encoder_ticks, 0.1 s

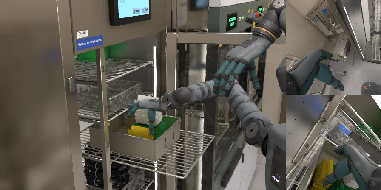R joints 27 112 -14 121 54 -76 79, 403 -476 122, 27 -31 -91, 61 -68 41, 96, tips 15 -13 123, 21 106 124, 4 106 125, -13 107 122, -28 104 102. L joints 162 0 -80 57 -63 115 -113, 261 -52 368, 0 0 -100, -100 0 0, 96, tips 15 12 123, 21 -106 124, 4 -106 125, -13 -107 122, -28 -104 102. Torso joints 787. Camera 737 662 612, -28 -91 -30, -95 30 -2
2355,3320,1889,3426,2666,1187,2952,96,15,-13,123,21,106,124,4,106,125,-13,107,122,-28,104,102,3894,2052,1134,2702,1332,3361,757,96,15,12,123,21,-106,124,4,-106,125,-13,-107,122,-28,-104,102,787

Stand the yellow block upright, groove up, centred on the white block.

2346,3313,1889,3430,2656,1181,2964,96,15,-12,123,21,106,124,4,106,125,-13,107,122,-28,104,102,3894,2052,1135,2702,1332,3361,757,96,15,12,123,21,-106,124,4,-106,125,-13,-107,122,-28,-104,102,787
